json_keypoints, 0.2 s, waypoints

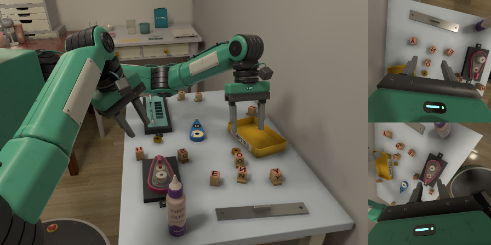R 483 35 213, 29 20 -94, -49 -81 -32, 39. L 738 185 153, 12 -33 -94, -93 -37 1, 64. Base. Camera 734 -500 560, -21 84 -51, 97 24 -2
{"right": {"points": [448.1, 11.5, 325.8, 497.0, 58.7, 222.6, 468.2, 11.2, 203.9]}, "left": {"points": [723.1, 224.0, 265.2, 698.8, 169.2, 153.0, 777.0, 200.4, 152.4]}, "base": [0.0, 0.0, 0.000]}

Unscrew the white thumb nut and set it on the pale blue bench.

{"right": {"points": [452.7, 14.2, 318.7, 500.8, 60.0, 214.5, 470.3, 13.2, 196.5]}, "base": [0.0, 0.1, 0.000]}
